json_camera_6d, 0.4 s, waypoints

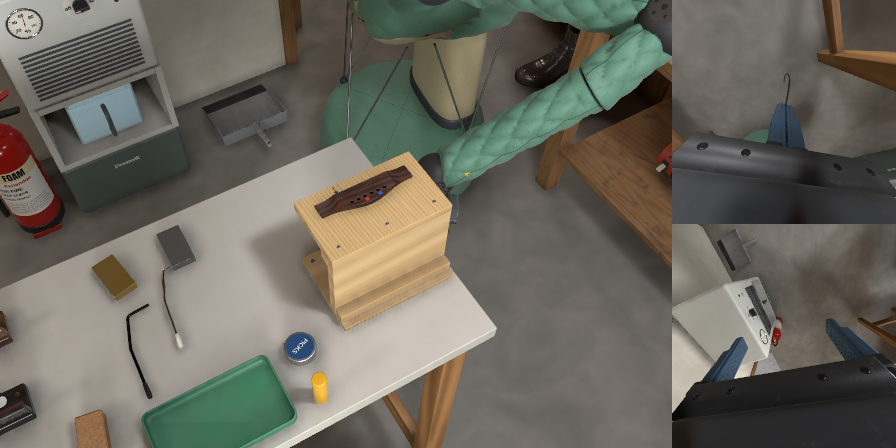R -533 -662 1388, 3 58 82, 36 76 -55, 110. L 207 22 1622, 3 58 81, -100 -4 7, 0. Camera 1867, -3 -58 -81
{"right": {"position": [-0.533, -0.662, 1.388], "rotation": [0.934, -0.310, 0.180, 0.357, 0.756, -0.549], "gripper": 0.110}, "left": {"position": [0.207, 0.022, 1.622], "rotation": [-0.077, 0.811, -0.579, -0.997, -0.044, 0.071], "gripper": 0.000}}

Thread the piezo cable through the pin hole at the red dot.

{"right": {"position": [-0.533, -0.662, 1.388], "rotation": [0.934, -0.309, 0.181, 0.357, 0.755, -0.550], "gripper": 0.110}, "left": {"position": [0.206, -0.041, 1.528], "rotation": [-0.076, 0.812, -0.578, -0.997, -0.044, 0.069], "gripper": 0.000}}
